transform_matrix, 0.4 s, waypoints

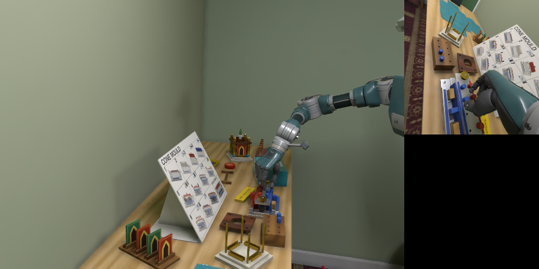R 569 -15 100, 0 0 -100, 81 58 0, 12, tips 15 28 125, 15 66 126, 6 44 72, -10 42 64, -21 39 58. Base. Camera 877 1297 617, -4 -97 -24, -100 3 3
matrix: -0.584 0.812 0.000 0.569 0.812 0.584 -0.004 -0.015 -0.003 -0.003 -1.000 0.100; gripper: 0.012; thumb: 0.015 0.028 0.125; index: 0.015 0.066 0.126; middle: 0.006 0.044 0.072; ring: -0.010 0.042 0.064; little: -0.021 0.039 0.058
base: 0.000 0.000 0.000

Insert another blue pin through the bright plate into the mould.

matrix: -0.542 0.840 -0.001 0.566 0.840 0.542 -0.006 0.148 -0.004 -0.004 -1.000 0.108; middle: 0.006 0.044 0.074; ring: -0.010 0.040 0.066; little: -0.021 0.039 0.059
